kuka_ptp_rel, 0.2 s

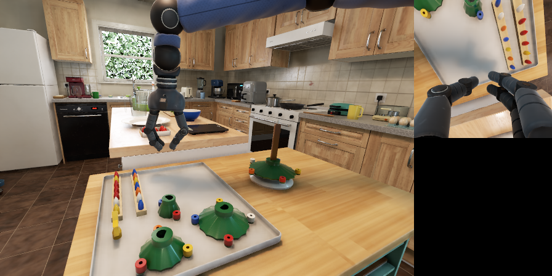R joints 107 18 -115 83 -72 14 107, 895 -62 132, 7 -1 -100, 67 74 4, 18, tips 0 -21 176, 15 20 178, -15 19 178. Torso joints 663. Base. Camera 370 261 318, 69 -67 -26, -69 -72 3

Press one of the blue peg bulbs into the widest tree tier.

PTP_REL {A1 -2.54, A2 -4.83, A3 0.52, A4 -8.79, A5 -1.05, A6 2.49, A7 1.53}
GRIP(17.8)
